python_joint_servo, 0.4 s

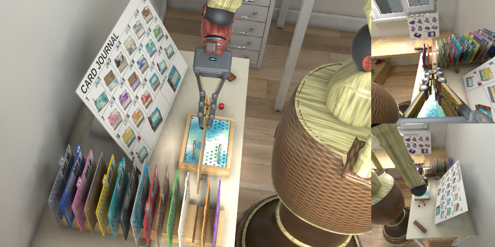R joints 2 11 40 113 62 66 18, 350 213 952, -28 82 -50, 95 30 -4, 2. Torso joints 224. Camera 99 953 1876, 24 -59 -77, -90 -43 5
arm.servo_j([0.038, 0.193, 0.705, 1.976, 1.081, 1.153, 0.320])
arm.gripper.move(0.002)
torso.move(0.224)

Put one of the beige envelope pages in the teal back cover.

arm.servo_j([0.276, 0.276, 0.676, 1.881, 0.858, 1.213, 0.287])
arm.gripper.move(0.000)
